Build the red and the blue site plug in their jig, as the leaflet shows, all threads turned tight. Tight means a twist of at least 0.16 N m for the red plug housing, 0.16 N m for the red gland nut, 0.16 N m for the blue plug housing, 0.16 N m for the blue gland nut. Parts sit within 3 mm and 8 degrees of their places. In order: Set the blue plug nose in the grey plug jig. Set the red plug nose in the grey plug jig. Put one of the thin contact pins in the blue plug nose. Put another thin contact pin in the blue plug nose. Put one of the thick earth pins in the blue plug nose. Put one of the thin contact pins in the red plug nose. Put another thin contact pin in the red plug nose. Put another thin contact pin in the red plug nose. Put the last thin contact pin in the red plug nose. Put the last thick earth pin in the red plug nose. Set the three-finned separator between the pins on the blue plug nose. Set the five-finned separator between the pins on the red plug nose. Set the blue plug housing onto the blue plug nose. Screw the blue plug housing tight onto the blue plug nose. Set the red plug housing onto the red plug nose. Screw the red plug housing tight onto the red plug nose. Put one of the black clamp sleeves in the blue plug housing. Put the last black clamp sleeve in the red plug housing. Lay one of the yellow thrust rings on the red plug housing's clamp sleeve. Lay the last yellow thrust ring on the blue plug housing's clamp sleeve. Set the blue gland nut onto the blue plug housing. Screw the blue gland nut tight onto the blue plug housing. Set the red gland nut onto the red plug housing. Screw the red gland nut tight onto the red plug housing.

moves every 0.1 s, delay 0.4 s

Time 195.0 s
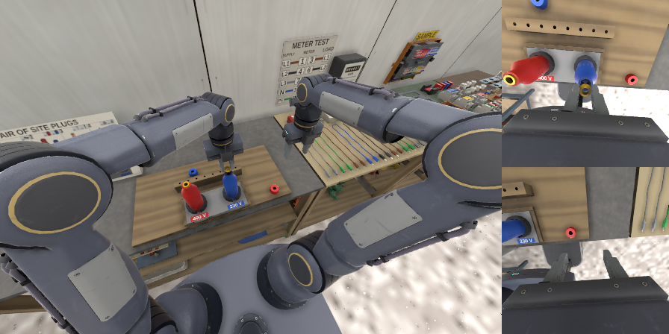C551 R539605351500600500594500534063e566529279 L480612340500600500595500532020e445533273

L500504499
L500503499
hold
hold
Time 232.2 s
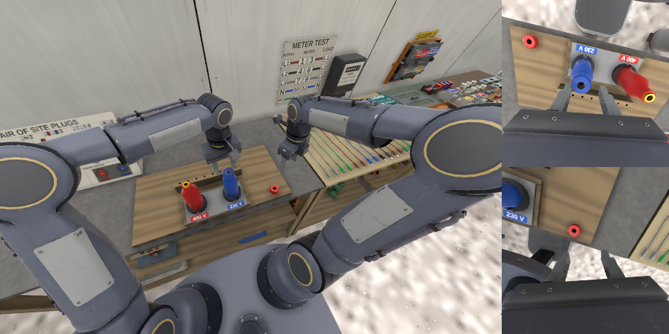C551 R534621349500600500562500578056e564529284 L475610338500600500416500446048e424539279

R489539495500461501500 L460495479500460500500
R491534495500466500500 L460495479500460500500
R494526496501473500500 L460496480500461500500
R497515497501484500500 L461496480499461500500
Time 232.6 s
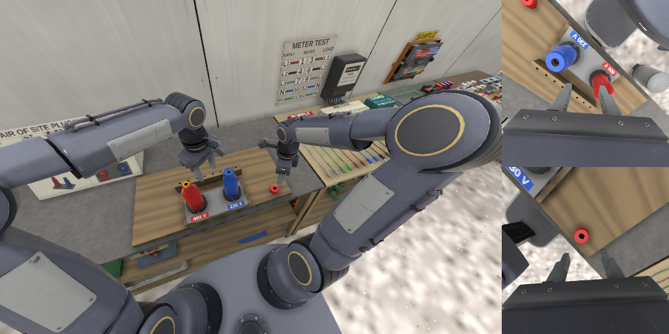C551 R528640347500600500504500600056e560531294 L458606329500600501464501407048e419534264

L461497479499460500500
L461498479500461500500
L461498480500462500500
L461498480500461500500
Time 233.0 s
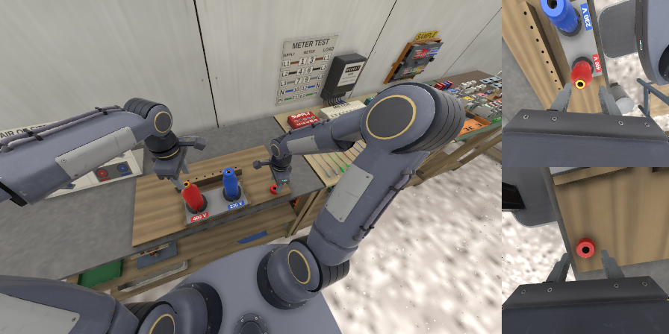C551 R526649346500600500472500596056e557533302 L443605323500600501512501401048e416531250

L460498480499461500500
L461499480500462500500
L460499480500460500500
L461499480500460500500
